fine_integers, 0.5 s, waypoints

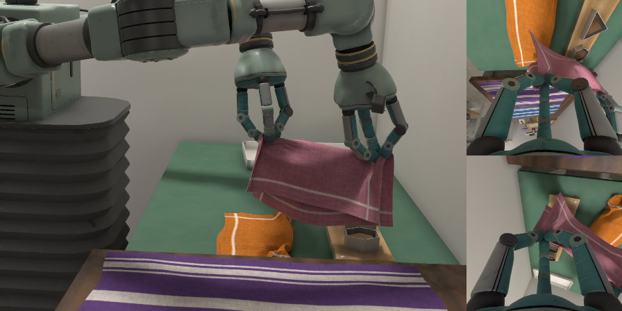R 692 -291 189, 30 17 -94, -88 43 -20, 2, tips 0 -9 144, 7 4 143, -8 5 143. L 520 -206 190, 17 -29 -94, 82 58 -3, 4, tips 0 10 145, 8 -4 144, -9 -5 144. Base. Camera 503 -1335 433, -4 97 -24, 100 5 3
69250,-29144,18866,-15110,23498,-232,200,0,-904,14388,724,423,14280,-839,462,14332,51991,-20555,18960,12990,25206,-2676,352,0,1024,14516,797,-413,14385,-889,-472,14361,0,0,0

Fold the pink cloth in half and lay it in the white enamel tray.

69247,-29143,18879,-15030,23537,-215,0,0,-114,13965,-145,-79,13753,73,-97,13793,51966,-20555,18969,13062,25141,-2673,0,0,20,13982,-434,251,13674,147,42,13761,3,92,34
